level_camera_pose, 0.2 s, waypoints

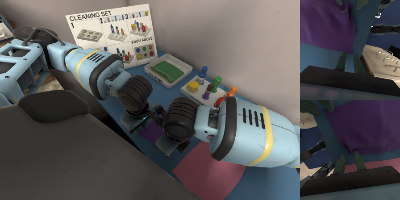R 71 465 152, 0 100 1, 72 -1 69, 28. L -35 463 222, 1 100 0, -72 1 -69, 23. Base. Head 36 52. Camera 482, 0 79 62, 100 0 0
R518616288500600501572499569028 L491616305501600500428501431023 B500500500 E500500

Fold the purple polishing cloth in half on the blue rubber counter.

R521613286500600501573499569031 L496613305501600500428501431027
